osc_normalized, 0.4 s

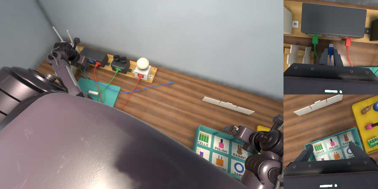R 425 -230 168, 34 0 -94, 0 -100 0, 110. L 382 651 62, 34 9 -94, 25 -97 0, 16. Base. Head 34 62. Camera 106 39 747, 39 26 -88, 56 -83 0

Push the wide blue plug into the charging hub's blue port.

[0.000, 0.000, 0.000, 0.000, 0.000, 0.000, -1.00, 0.043, 0.010, -0.030, 0.000, 0.000, 0.000, 1.00, 0.000, 0.000, 0.000, 0.000, 0.000]
